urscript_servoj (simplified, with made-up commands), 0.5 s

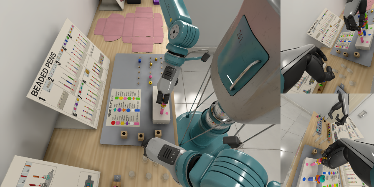R joints 86 12 -99 111 52 -56 48, 361 96 174, -1 -1 -100, 47 88 -1, 7, tips 15 35 124, 24 57 125, 7 57 125. L joints 83 88 -90 130 73 -45 16, 393 311 212, 0 0 -100, -86 51 0, 13, tips 17 -27 106, 17 -66 107, 6 -44 74. Torso joints 359. Base. Camera 438 398 660, 2 -55 -84, -100 -3 -1
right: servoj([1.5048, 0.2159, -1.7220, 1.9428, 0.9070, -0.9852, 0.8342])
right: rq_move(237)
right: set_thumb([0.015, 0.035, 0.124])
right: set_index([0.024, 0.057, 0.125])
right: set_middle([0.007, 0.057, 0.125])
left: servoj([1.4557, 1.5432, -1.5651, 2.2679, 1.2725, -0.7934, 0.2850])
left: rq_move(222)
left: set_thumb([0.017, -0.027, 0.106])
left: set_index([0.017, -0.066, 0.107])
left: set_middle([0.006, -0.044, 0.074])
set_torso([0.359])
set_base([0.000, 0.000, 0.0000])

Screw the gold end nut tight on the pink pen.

right: servoj([1.3371, -0.0776, -1.6354, 1.8684, 0.6296, -1.8324, 1.8292])
right: rq_move(255)
right: set_thumb([0.016, 0.043, 0.122])
right: set_index([0.023, 0.053, 0.124])
right: set_middle([0.006, 0.053, 0.123])
left: servoj([1.4567, 1.5430, -1.5642, 2.2694, 1.2721, -0.7953, 0.2864])
left: rq_move(220)
left: set_thumb([0.017, -0.028, 0.106])
left: set_middle([0.006, -0.044, 0.073])
